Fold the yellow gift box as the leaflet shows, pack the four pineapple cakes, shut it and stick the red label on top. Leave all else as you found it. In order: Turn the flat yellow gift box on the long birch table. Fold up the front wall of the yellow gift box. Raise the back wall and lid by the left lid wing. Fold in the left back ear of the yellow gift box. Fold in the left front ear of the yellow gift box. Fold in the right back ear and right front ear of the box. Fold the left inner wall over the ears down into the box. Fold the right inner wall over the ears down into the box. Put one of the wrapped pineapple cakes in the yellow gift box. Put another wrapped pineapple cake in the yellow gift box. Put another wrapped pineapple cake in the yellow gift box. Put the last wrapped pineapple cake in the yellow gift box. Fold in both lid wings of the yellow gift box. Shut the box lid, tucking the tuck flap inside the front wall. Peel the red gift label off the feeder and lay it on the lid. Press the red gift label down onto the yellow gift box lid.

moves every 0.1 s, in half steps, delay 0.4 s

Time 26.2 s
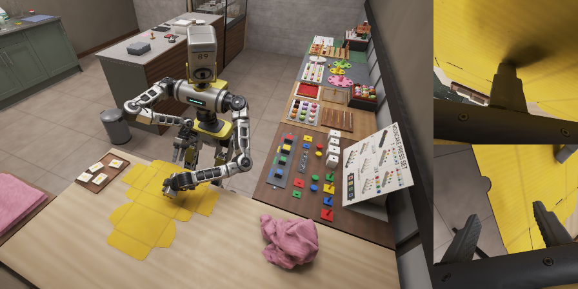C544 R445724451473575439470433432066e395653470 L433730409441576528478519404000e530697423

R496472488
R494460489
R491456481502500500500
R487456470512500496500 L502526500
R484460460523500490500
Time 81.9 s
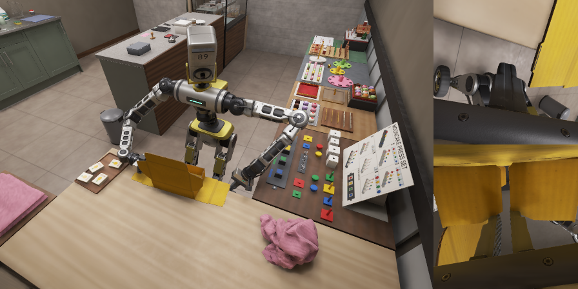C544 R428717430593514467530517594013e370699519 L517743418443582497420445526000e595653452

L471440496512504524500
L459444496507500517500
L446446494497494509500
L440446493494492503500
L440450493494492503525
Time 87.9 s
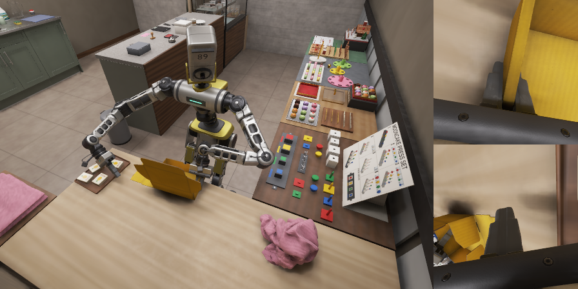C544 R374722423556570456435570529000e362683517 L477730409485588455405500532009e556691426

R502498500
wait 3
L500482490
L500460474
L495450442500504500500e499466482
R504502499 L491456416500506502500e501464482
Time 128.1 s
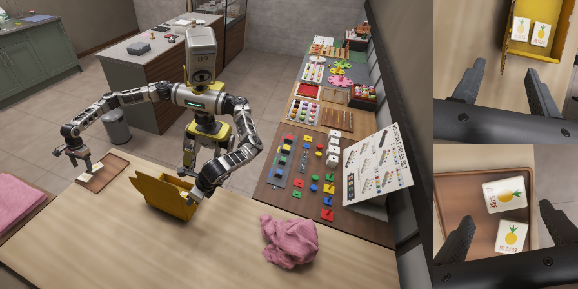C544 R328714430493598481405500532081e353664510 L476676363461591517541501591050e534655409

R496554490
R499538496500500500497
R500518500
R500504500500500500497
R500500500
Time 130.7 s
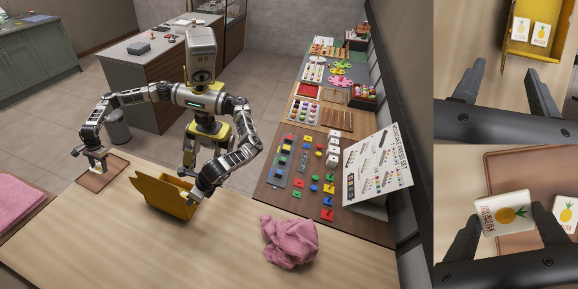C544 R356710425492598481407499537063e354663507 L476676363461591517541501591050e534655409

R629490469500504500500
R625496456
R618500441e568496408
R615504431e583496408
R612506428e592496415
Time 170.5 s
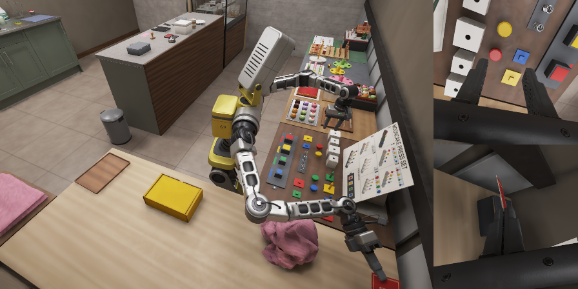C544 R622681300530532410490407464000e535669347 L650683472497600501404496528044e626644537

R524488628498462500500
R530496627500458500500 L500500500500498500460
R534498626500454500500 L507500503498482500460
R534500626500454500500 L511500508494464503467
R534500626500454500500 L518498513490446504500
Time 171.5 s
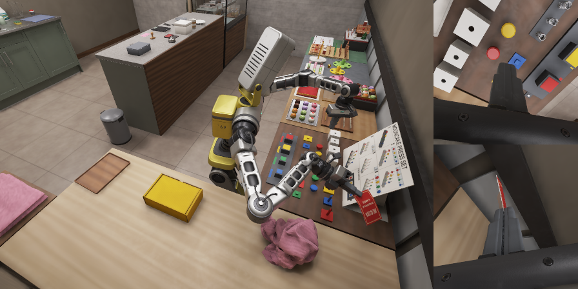C544 R635674367581529449514406469000e536669348 L653683474495600495400495498000e626645540

R534500624500454500500 L525498514489424506500e491504532
R536500622500454500500 L525498516489424506500
R534500624502454500500 L525498516488422504500
R534502624502454500500 L525498514488426504500
R534500624500454500500 L520498511490440504500
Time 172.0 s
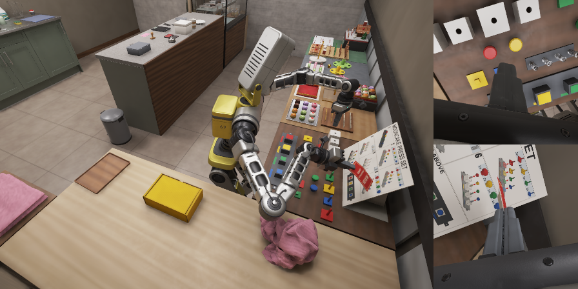C544 R644674401595529486525406477000e549673351 L660682478499598482426487434000e625646548

R533500618500456500500 L513500508492458503500
R525500595500466500500 L507500505496478503500
R519500566500476500500
R509500533500488500500
hold
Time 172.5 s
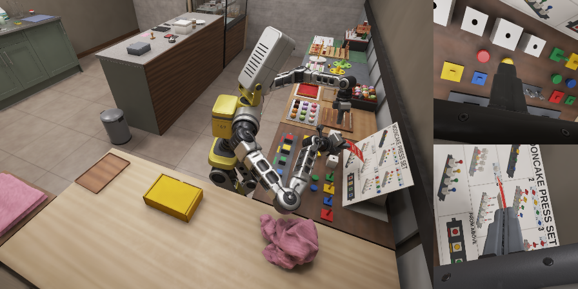C544 R653674434592529526532406490000e564676359 L666682482509596475479477405000e623647554

hold
R500500498
hold
hold
B500500499
B499500495
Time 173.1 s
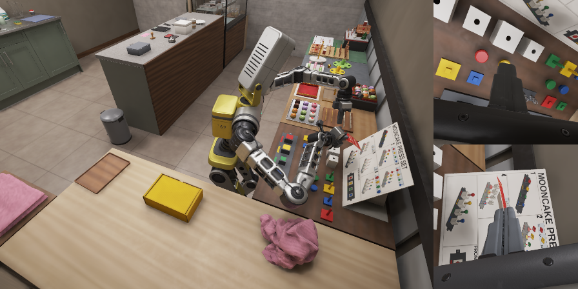C544 R657674446587529539534406494000e572676365 L666682482510596474485476404000e622647555

B498500489
B496500482
B495500476
L500500498 B494500471
R500500498 B493500465
B492500459
B491501454
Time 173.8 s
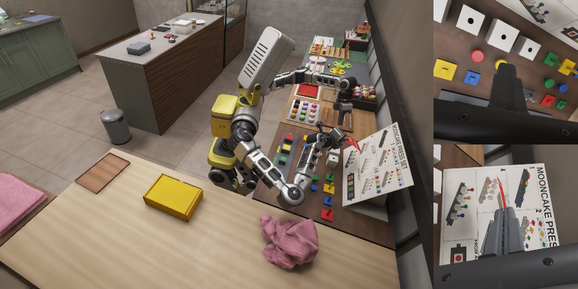C544 R655674442589529536534406493000e568676364 L666682479509596474482476405000e624647552

B490501450
L500500500 B489501445
B488500440
R498500498 B487500435
L500500498 B486501431
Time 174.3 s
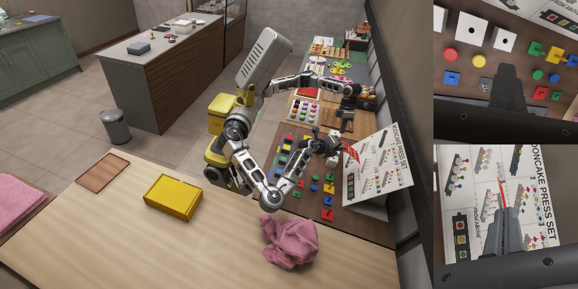C544 R646674428592529525533406489000e548676360 L661682463506596473471476408000e630647539

B485501428
B484501425
B484501422
B484502419
B484502417
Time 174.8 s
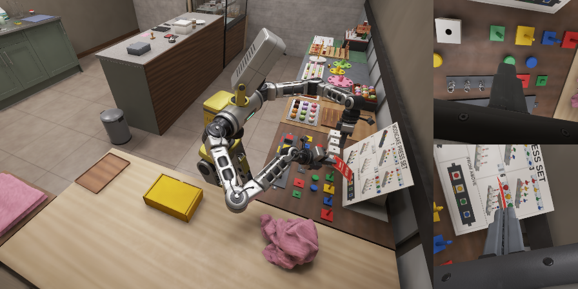C544 R627674405596529505529406483000e514676361 L649682436500596473451476416000e635647517

B483501416
L498500500 B483501414
B482501413
B482501413
R500498500 B483501413
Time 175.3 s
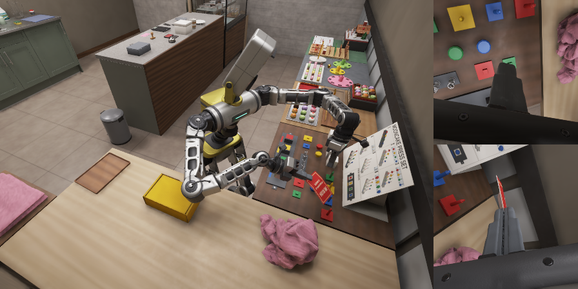C544 R590674382592529474522406474000e473676373 L621682404491596474427476436000e634647487

B483502413
B483502414
B483501416
B483501418
B484501419
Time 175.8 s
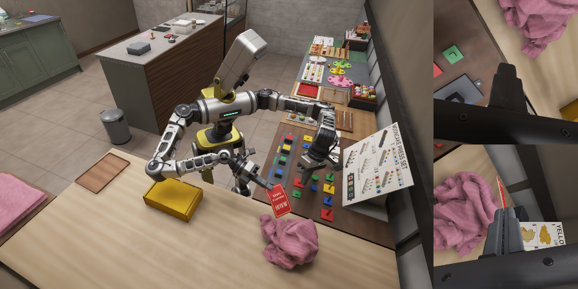C544 R548674370579529446513406468000e434676400 L584682381483596478410476462000e623647457

B484501421
B485501425
B485501428
B486501432
B487501435
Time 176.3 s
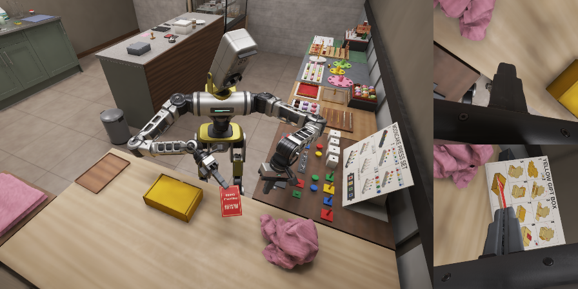C544 R509674372561529426504406466000e407676436 L547682372478596484404476489000e603647432

L502500500 B488501440
B489501444
R502500500 B490500449
B491500454
L500500500 B492500459
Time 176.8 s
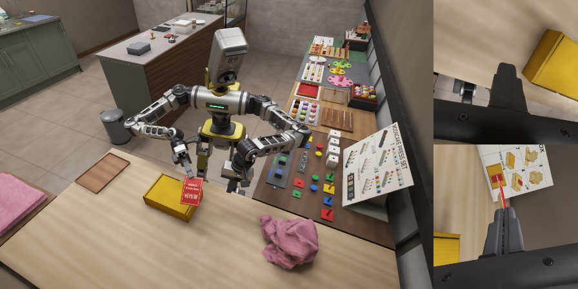C544 R472674385537529412494406466000e393676472 L508682375474596491405476518000e582647417

B493501465
R502500498 B494500471
L502500500 B495500477
B496500482
R502500500 L502500500 B498500488
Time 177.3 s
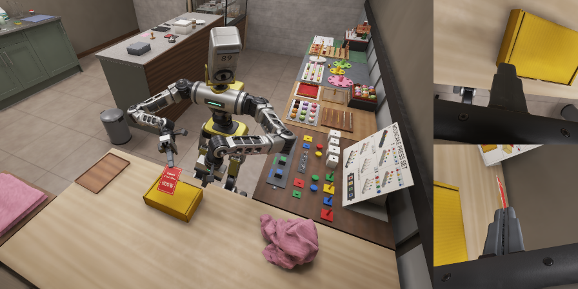C544 R451674399520529406487406468000e389676498 L485682382473596496409476535000e565647409

B499500494
hold
hold
R502518500 L488510498
R504538499500498500500 L471522495
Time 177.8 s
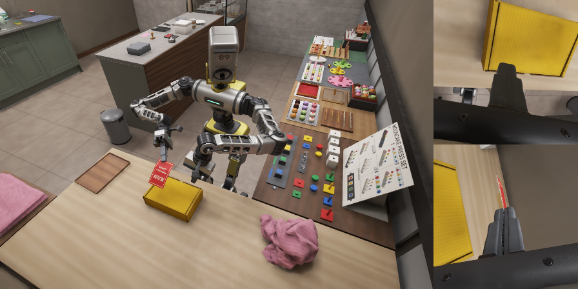C544 R443674405513529405485406469000e389676510 L475682386473596498412476542000e557647407

R508560497500496500500 L452534493500498500500
R510572496500496500500 L444540493
R510578496500496500500 L440544493500498500500
R508576497500496500500 L440544493498496500500
R508570501 L439544498
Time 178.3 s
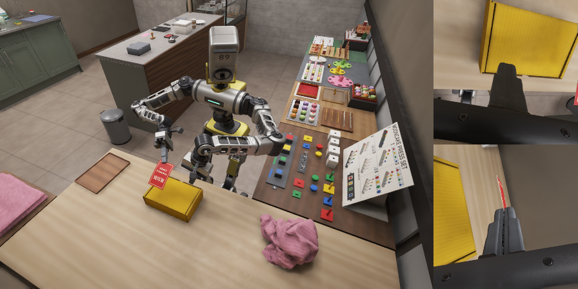C544 R443678406513529405485406469000e390678511 L472684386473596498413476542000e554648407

R505560503 L441546501
R506546509 L443546509
R506536513 L444546515
R506530515 L445544521
R504530512 L449544522e456514515
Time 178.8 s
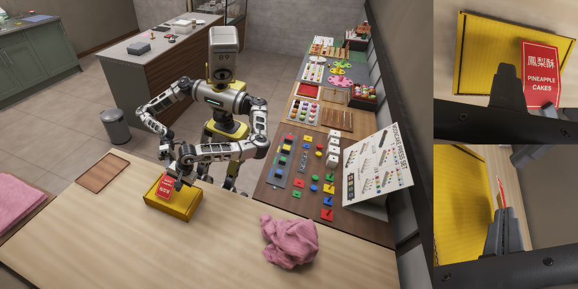C544 R445697405516529406486406469000e393689514 L457695384473596497412476540000e540652407

R504530510 L470542515
R503528506 L488538504
R502516502 L500530498
L500520500
R500500500 L502514502
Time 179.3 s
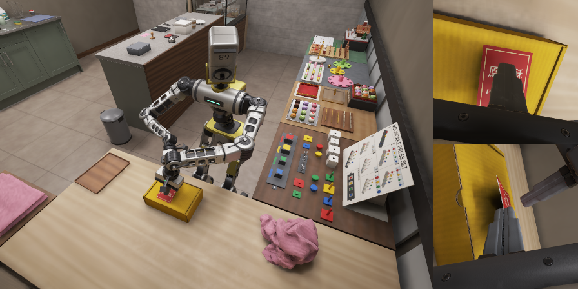C544 R447707408516529406486406469000e396696518 L442708388473596497412476540000e526658411

L502512500
hold
R500500500500500500512
hold
hold
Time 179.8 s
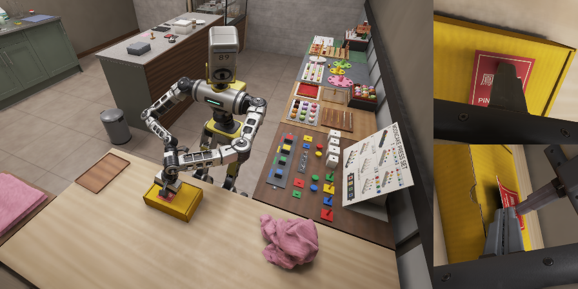C544 R447711409516529406486406469000e397698520 L440714389472596497412476540000e525661412

hold
R498500502
R501496516
R499490535500500500504
R490482552
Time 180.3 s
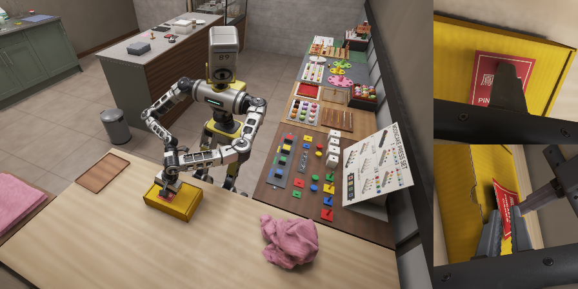C544 R447711409516529406486406469012e397698520 L440714389472596497412476540000e525661412

R475478561
R461474559 L500500500
R452470552498500500534 L503492506
R444466541492500503500 L515492532
R443458533487500506500 L528498558
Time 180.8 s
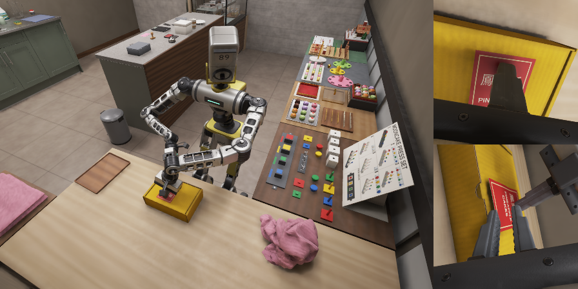C544 R447709416516529406486406469016e395697525 L440715389472596497412476540000e525661412

R441454526481500509500 L522510547
R444452517479498509500 L509518517
R453462510483500507500 L500514500
R466472505486500504500 L500508500
R484486503492500503500 L500500500e500494500
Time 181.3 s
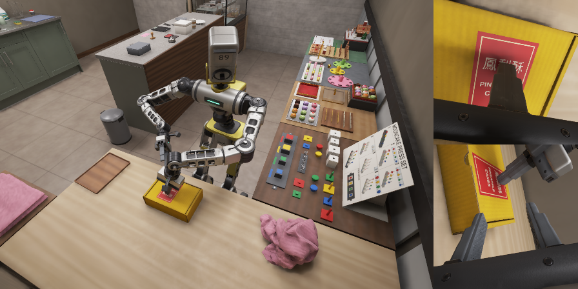C544 R434700429515525404488404474050e388686543 L443714395472596497412476540000e529661410

L501492506e504490499
L513492532e517492495
L525498557e527494492
L521512545
L509518517
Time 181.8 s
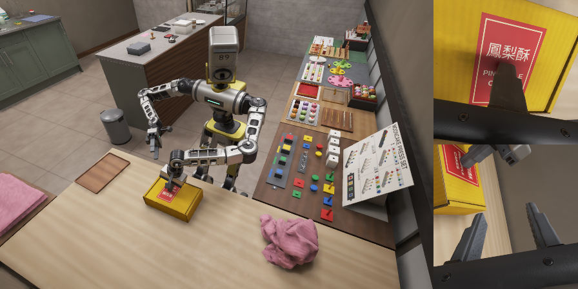C544 R423691432514512402494401487050e387682552 L444715398472596497412476540000e531661409

L500512502
L500508502
L504484501
L514456498500500498540
L548438486496498499540
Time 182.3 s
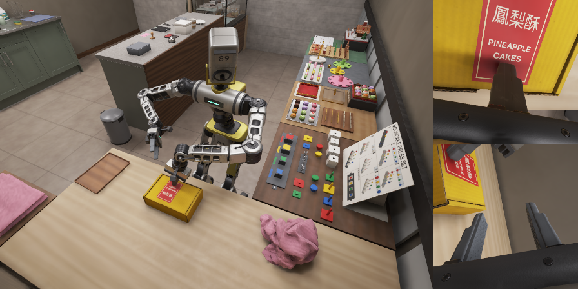C544 R423691432514512402494401487050e387683552 L448715406472596496412476540000e536660408

R500498500 L586442478494498499540
L611454474492498499521e606474493
L617462473490498500500e614476502
L619466473489498498500
L615470474489498498500
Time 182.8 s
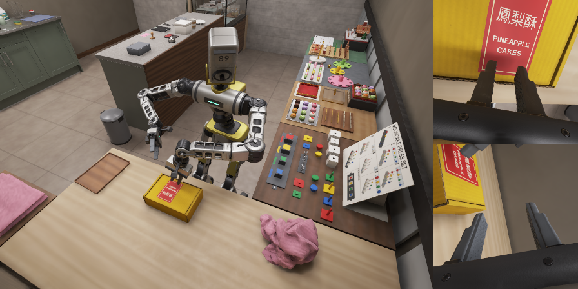C544 R423691432514512402494401487050e387683552 L453707405473596495411477540039e540657407

L592474477492498499500
L564484484496500499500
L531492491498500498500
hold
L500500500
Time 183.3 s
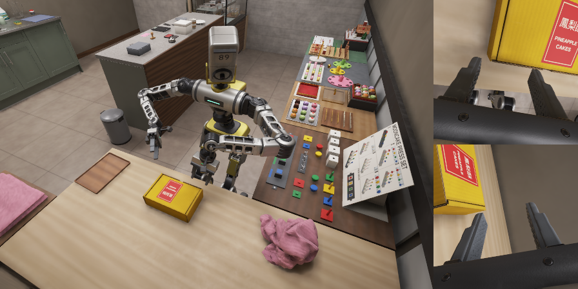C544 R423691432514512402494401487050e387682552 L483697398473595486410481540060e569652409

hold
hold
hold
hold
hold
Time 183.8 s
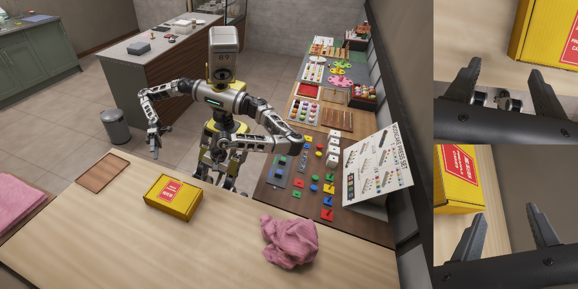C544 R423691432514512402494401487050e387682552 L492695396474595483410482540060e577652411

hold
hold
hold
hold
hold
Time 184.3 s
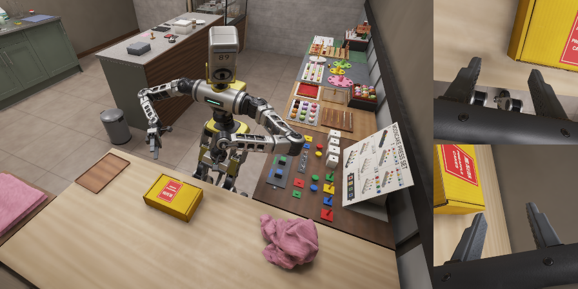C544 R423691432514512402494401487050e387682552 L492695396474595483410483540060e577652411

hold
hold
hold
hold
hold
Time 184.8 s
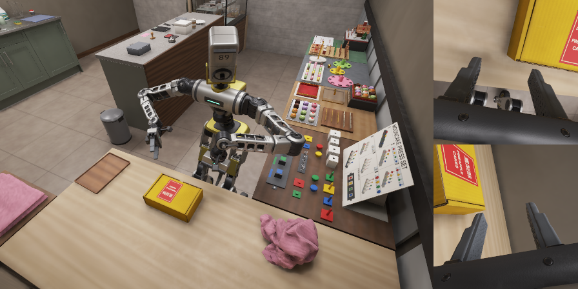C544 R423691432514512402494401487050e387682552 L492695396474595483410483540060e577652411

done
